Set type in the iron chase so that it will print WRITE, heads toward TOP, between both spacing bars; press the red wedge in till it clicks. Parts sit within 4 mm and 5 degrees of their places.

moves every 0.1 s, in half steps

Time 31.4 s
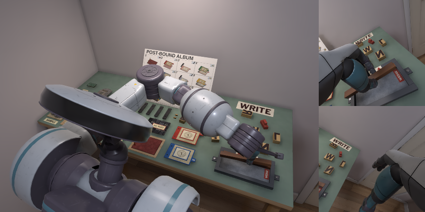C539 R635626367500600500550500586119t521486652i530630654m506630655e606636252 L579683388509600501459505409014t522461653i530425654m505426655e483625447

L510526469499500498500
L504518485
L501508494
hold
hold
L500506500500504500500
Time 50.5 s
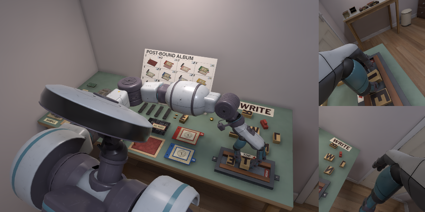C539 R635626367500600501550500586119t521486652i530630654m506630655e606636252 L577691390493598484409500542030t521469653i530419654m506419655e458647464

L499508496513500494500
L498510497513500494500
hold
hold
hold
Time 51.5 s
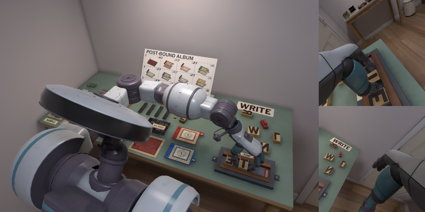C539 R635626367500600501550500586119t521486652i530630654m506630655e606636252 L575694390499600498409500543033t521471653i530417654m505417655e457644464

L503500498t500501500i500499500m500499500
L505490497t500503500i500496500m500496500e506484498
L502478499t500503500e504478499
L500458500500498500500
L499444506500494500500t501500500i500498500m500497500
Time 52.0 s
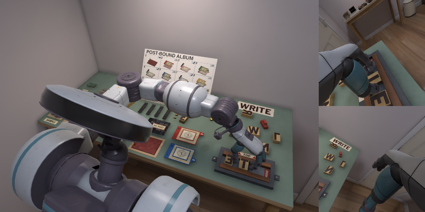C539 R635626367500600501550500586119t521486652i530630654m506630655e606636252 L576690389499600498409500542040t521474653i530413654m505413655e457641464

L500444514500484500500t500499500
L501456526501474502500
L504472544501458502500i500499500
L504488558502444499500e479464508
L505498565502436499500
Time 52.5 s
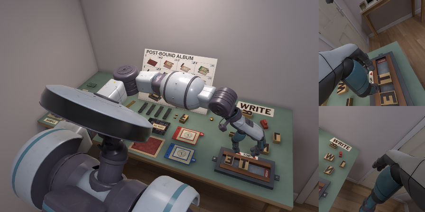C539 R635626367500600501550500586119t521486652i530630654m506630655e606636252 L576680398499600498401500514042t521473653i530411654m505411655e454632466

L504500568502432499500
L505502570503430500500
L506502571503428500500e507474495
Re502506503 L508500570503428500500e517474490
L506502571503430500500e525482487
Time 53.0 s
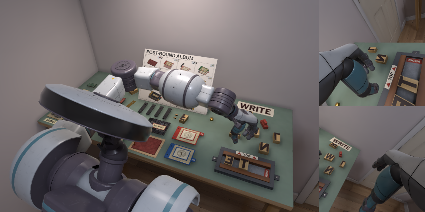C539 R635626367500600501550500586119t521486652i530630654m506630655e606635251 L578680416501600498411500455042t521473653i530411654m505411655e454627465

L508506570503430500500e531490485
Re499498498 L508512570502432503500e534490483
L506524560502438503500e534498483
L503532549504448502500e533510484
L503532535503464500500e522512489
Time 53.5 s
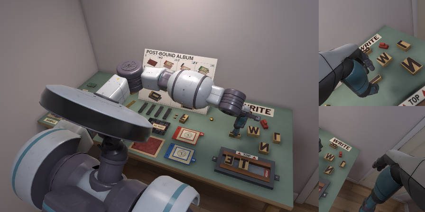C539 R635626367500600501550500586119t521486652i530630654m506630655e606636252 L579684432501600499448500414042t521473653i530411654m505411655e461626462

L503524522501478502500
L500514510501490502500
hold
L500500500
hold
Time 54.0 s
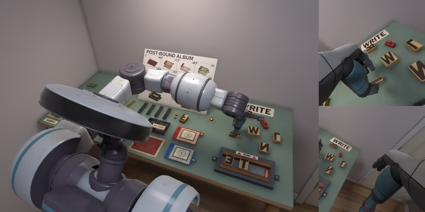C539 R635626367500600501550500586119t521486652i530630654m506630655e606635251 L579687435500600500457500410042t521473653i530411654m505411655e463627461

L500502500t500499500i500501500m500503499
L502516499t500496500i500505500m500506499
L500530497m500505500
L500538497t500496500i500505500m500504500
L500534500t500497500i500505500m500504500
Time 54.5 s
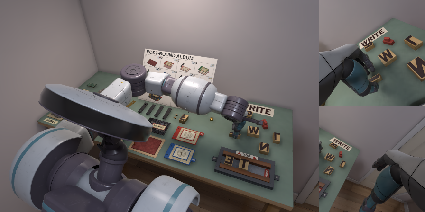C539 R635626367500600501550500586119t521486652i530630654m506630655e606635251 L579693434500600500457500410031t521469653i530417655m505417654e464630461

L500526500t500497500i500505500m500505500
L500514500t500497500i500505500m500504500
L500506500t500497500i500505500m500505500
Lt500496500i500505500m500505500
Li500505500m500505500
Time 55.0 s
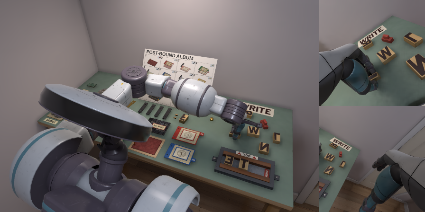C539 R635626367500600501550500586119t521486652i530630654m506630655e606635251 L579696434500600500457500410019t522464653i530425655m505425654e464633461

Lt500496500i500505500m500505500
Lt500496500i500505500m500505500
Lt500496500i500505500m500505500
Lt500498499i500502499m500501499
Lt500491497i499506497m501502498
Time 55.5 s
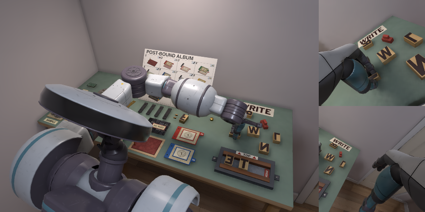C539 R635626367500600501550500586119t521486652i530630654m506630655e606635251 L579696435500600500457500410013t522463653i530429655m505429654e464633461

L500500500t501484495i499509496m501503498
L500496500t501482495i499510496m501505498
L500488500
L499480498e502482499
L499460496500502500500i500511496e497470500
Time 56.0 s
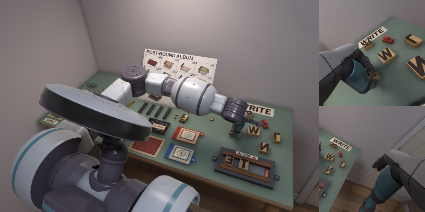C539 R635626367500600501550500586119t521486652i530630654m506630655e606635251 L579693434500600500457500410011t521460653i529429654m506429654e464631461

Re501502502 L501444492500506500500
L503438480500518497500
L503450466499530496500
L505466452497544495500
L507486441497554495500e475502513
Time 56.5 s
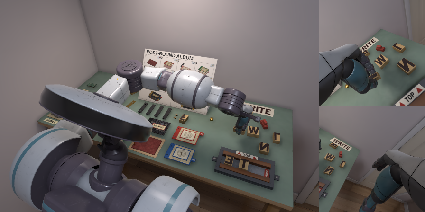C539 R635626367500600501550500586119t521486652i530630654m506630655e606636252 L580681426503600499436501423011t521460653i530429654m506429654e461626462

L510498434495560493500e473510514
L510500431493562493500
L509500433491562494500
L509500433491562494500
L510502431492564496500e492526506
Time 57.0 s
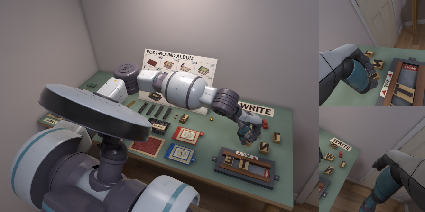C539 R635626367500600501550500586119t521486652i530630654m506630655e606635251 L583681409504600492406502467011t521460653i530429654m506429654e456631465

L512502430492564496500t502484495m500506497e503526500
L513500432490562497500e514530495
L513502432489562498500e519536492
L513504435489560498500
L512506440492556499500
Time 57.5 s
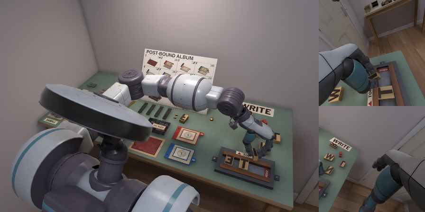C539 R635626367500600500550500586119t521486652i530630654m506630655e606636252 L586681391500599484402503520011t522460653i530429654m506429654e460637463

L510520451493544500500
L508528463493534500500
L505528479496520501500
L501520492
L499510498498502501500
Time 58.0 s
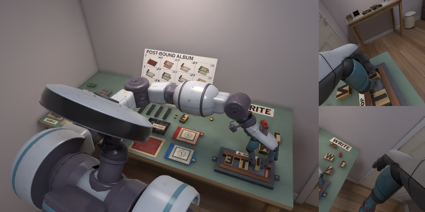C539 R635626367500600501550500586119t521486652i530630654m506630655e606636252 L587686385496598482409504540011t522460653i530429654m506429654e466646459

hold
hold
hold
L502508499501500504500
L500516497501502509500e514490492
L500518497503502508500e514492492
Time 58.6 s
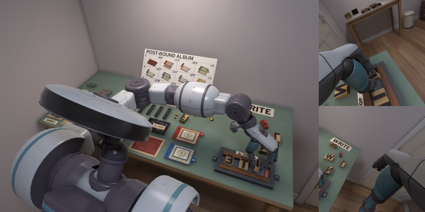C539 R635626367500600501550500586119t521486652i530630654m506630655e606636252 L587688384492598481409501541011t522460653i530429654m506429654e467647459

L502514499e509498496
L501510502
L502504506
L503500508502500499500
L503502505504500499500
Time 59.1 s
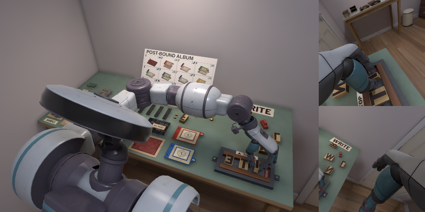C539 R635626367500600501550500586119t521486652i530630654m506630655e606636252 L587690385491598483409499541011t522460653i530429654m506429654e468647458

L500506500508500497500
L499508498511500495500
L499510498513500494500
L498510497514500492500
L497512495517500493500
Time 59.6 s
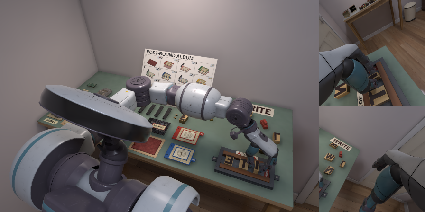C539 R635626367500600501550500586119t521486652i530630654m506630655e606636252 L587692385495600492409499542011t522460653i530429654m506429654e468644458

L492514496517500493500
L486510500e492484506
L479504508
L474502511
L475502510500500500500
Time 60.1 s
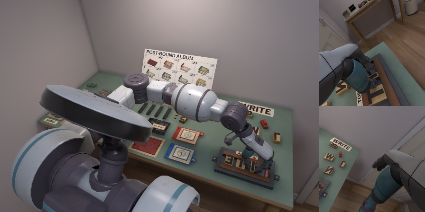C539 R635626367500600501550500586119t521486652i530630654m506630655e606636252 L583694386499600499409499541011t522460653i530429654m506429654e465641460

L485500506
hold
hold
hold
L495500503t502488497i500508498m500504499
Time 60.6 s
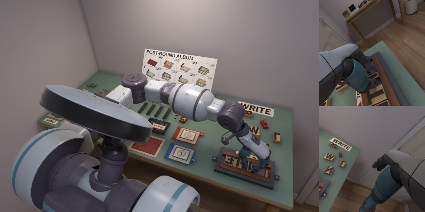C539 R635626367500600501550500586119t521486652i530630654m506630655e606636252 L581694387499600500409499542011t522460653i530429654m506429654e463641461

L489500505t501496499i500503499m500501499
L487502506t500501500i500500499m500500499
Li500500499m500499500
Lt500501500i500499500m500499500
L503498498i500499500m500499500
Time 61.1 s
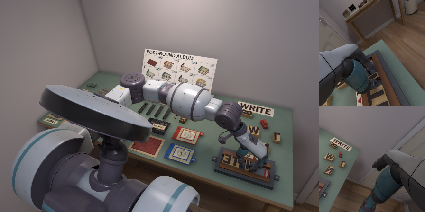C539 R635626367500600501550500586119t521486652i530630654m506630655e606636252 L579694388499600499409499541015t522463653i530428654m506427654e461642462

L503490498t500503500i500497500m500497500
L502476499t500507500i500491500m500491500
L501456502t500510500i500487500m500488500e502470499
L503442508t500511500i500486500m500487500e500462500
L506438523t500511500i500488500m500488500
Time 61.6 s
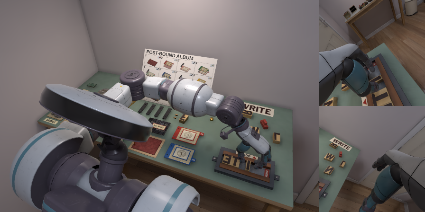C539 R635626367500600501550500586119t521486652i530630654m506630655e606636252 L580686388499600500409499541037t522472653i530415654m506415654e462637462

L511450544t500511500i500489500m500488500
L520466569500502500500t500511500i500489500m500488500
L526484589t500511500i500489500m500489500e489502505
L531496603500502500500t500507500e489508505
L533498609502502499500t500502500e491512504
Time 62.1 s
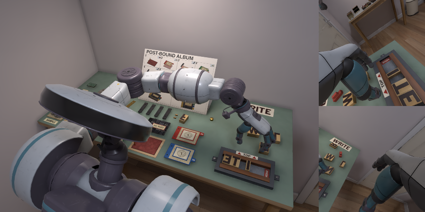C539 R635626367500600501550500586119t521486652i530630654m506630655e606635251 L585679406499600500410499543070t521488653i530398654m506398654e459635463

L533500612502502499500e498516501
L534500613502502499500e502514499
L534500613502502499500e511510495
L533498612502502499500e519506492
L533500612502504499500e525508487
